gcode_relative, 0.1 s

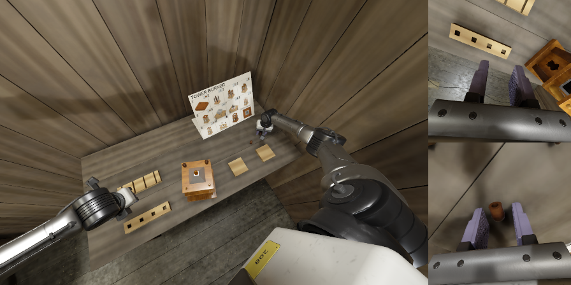R 390 -610 813, 0 0 -100, 76 65 0, 36. L 441 166 1093, 21 0 -98, -1 -100 0, 32. Base. Head -40 63. Camera 208 -41 1645, 35 -29 -89, -65 -76 0

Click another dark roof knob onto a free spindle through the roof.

T1 G91 G1 X0.0 Y0.0 Z0.0 A0.0 B0.0 C0.0 S0.4
